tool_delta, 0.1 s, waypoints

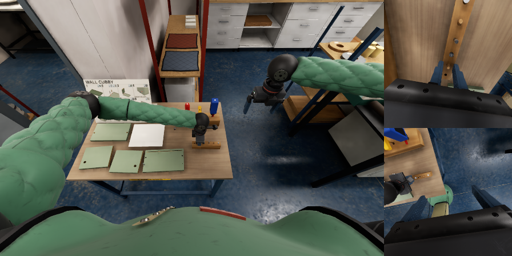R 297 496 440, 0 100 0, 100 0 0, 110. L 43 797 452, 0 100 0, -2 0 -100, 23. Base. Head 0 54. Camera 859, 0 82 57, 100 0 0

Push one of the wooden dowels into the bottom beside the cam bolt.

R501500500 L500500499500500500477 B500500500 E499499
